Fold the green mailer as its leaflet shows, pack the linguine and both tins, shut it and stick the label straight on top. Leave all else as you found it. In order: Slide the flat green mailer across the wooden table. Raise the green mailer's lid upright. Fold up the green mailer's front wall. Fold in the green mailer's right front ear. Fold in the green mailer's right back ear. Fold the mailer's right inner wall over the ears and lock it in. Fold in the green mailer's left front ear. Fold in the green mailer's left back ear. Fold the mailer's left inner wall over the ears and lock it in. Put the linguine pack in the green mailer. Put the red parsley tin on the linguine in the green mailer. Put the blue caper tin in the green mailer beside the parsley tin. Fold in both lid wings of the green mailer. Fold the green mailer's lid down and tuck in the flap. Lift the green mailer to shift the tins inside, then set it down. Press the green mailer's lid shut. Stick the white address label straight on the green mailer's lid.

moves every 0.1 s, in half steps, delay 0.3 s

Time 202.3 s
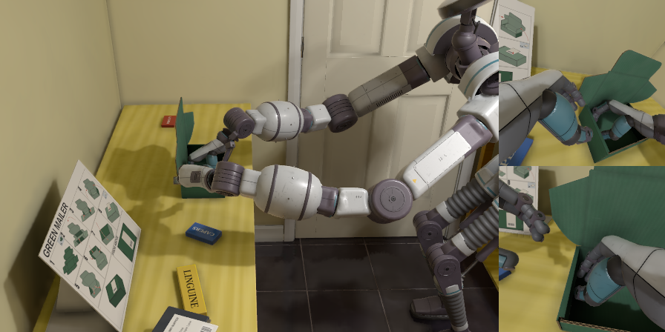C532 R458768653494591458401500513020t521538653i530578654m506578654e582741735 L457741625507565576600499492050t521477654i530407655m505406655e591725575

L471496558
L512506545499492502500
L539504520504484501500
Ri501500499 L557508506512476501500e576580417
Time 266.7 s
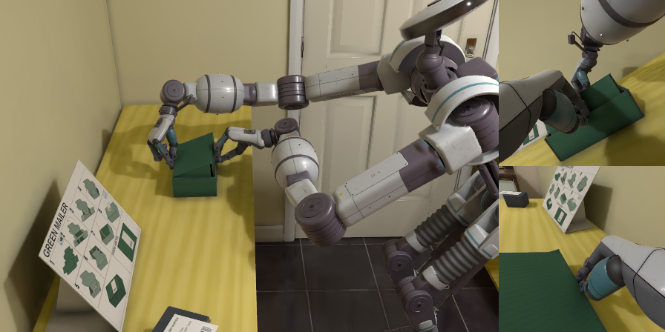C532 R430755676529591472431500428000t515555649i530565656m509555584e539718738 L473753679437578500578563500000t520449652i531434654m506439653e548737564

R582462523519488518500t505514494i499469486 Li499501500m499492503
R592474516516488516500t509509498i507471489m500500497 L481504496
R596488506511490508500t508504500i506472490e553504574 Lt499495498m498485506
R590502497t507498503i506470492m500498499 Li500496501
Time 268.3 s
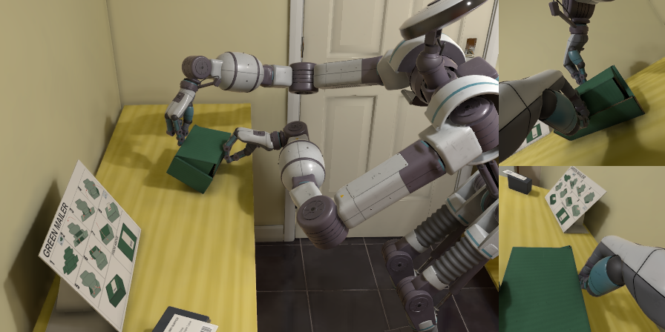C532 R441740686506599490433496426000t516561649i524573657m508554589e551716760 L480754680433574500574567501000t522452652i530437654m506447649e549739565

R494516498499496492500m500500497 L476492503499502492500
R494516498498498489500t507502500i504477493 L476492503500500490500
R493518500498498489500t506500501i503480494m501500497 L474492502498500489500
R491518499498498489500 L474492502498502489500
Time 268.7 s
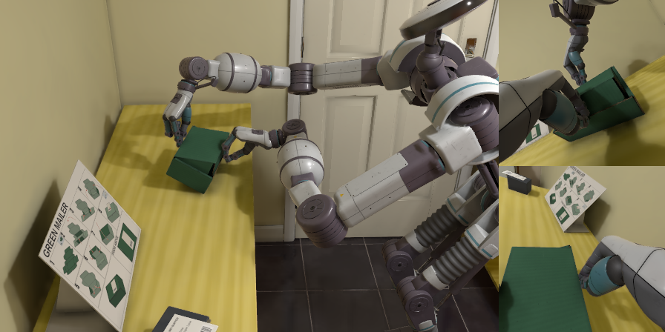C532 R439741686509599489433498426000t516562649i523574657m508555589e549716757 L479753680435576500576565501000t522452652i530437654m506447649e548738565

R490520500498498489500t507502500i504477493 L472492502498502489500
R488522499498498489500 L472494502498500489500
R490522500498498489500t507507498i505471491m500499498 L472496502498500489500
R491522499498498489500m500499497 L473496500497500490500i500497501e488482506
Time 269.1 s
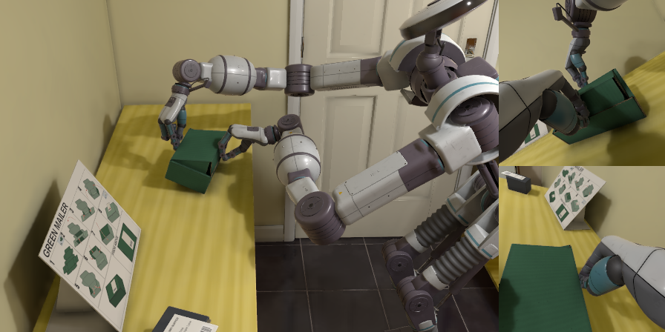C532 R436745686517598487433502426000t516563649i523574657m509556587e545715752 L475751681440580499580560500000t522452652i530437654m506446649e547737567

R491520499498498489500 L473496500497500490500e488480506
R493520500498498489500 L474498502498502489500e490484508
R493518500499498492500 L474500502500502490500e493488507
R494518501499498492500 L476502500500500490500
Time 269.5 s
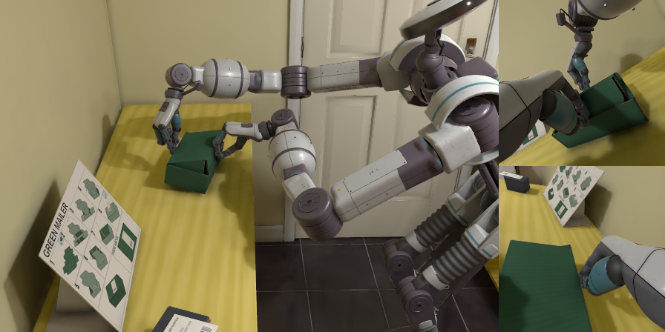C532 R433750687523596486433505426000t517562649i525574657m509555586e541714745 L472750681444583498583556499000t522452652i530437654m506444650e545734569

R496514499499498492500t506508497i503472490m500500498 L477502501499500492500m499492503
R497512498499498492500t506509497i503471490 L480502501499500492500m499493503
R498510496497498493500t506510496i504470489 L482504502499500492500
R498506499t507511496m500499498 L484504501
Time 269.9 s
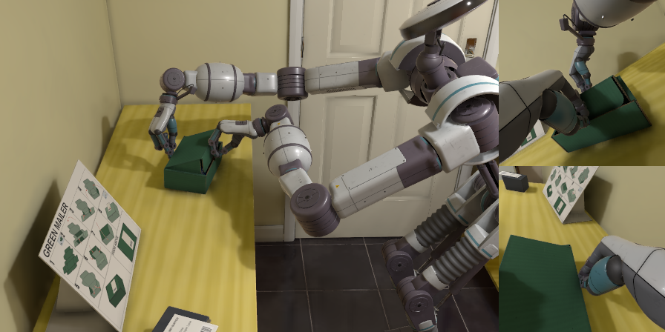C532 R430754688529595485433509426000t517562649i526573657m509555585e538713740 L469750682448586497586552499000t522452652i530437654m505442651e544732570

R501504498498498496500t506512495i502469488 L484506498499502494500
R503506500t507514495
R500506500t507515494i505469487m500500498 L490508498m500495503
R494508501501498498500i505468487 L497510498
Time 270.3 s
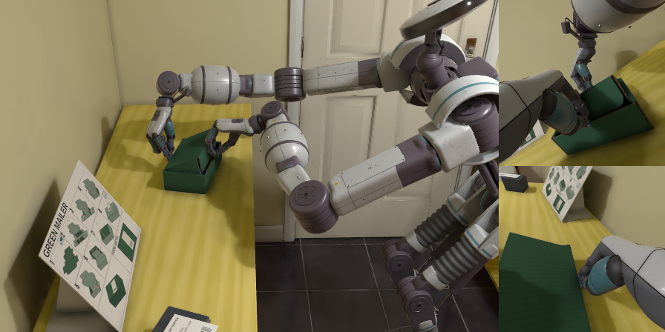C532 R429756688532593484434510426000t517561650i525571657m509555583e536712736 L468749682451587497587549499000t522452652i530437654m505441651e543731571

R489508502t507517493i505467487m500500498 L503510495
R486506502t508518492i505468486m500500498 L511506495m500497501
R488504504t507504499i502482494m500499499 L510502497t502490496i500504498m500501499
Rt506494502i500495498m500499503 L506500499t501492497i500503498m500502499
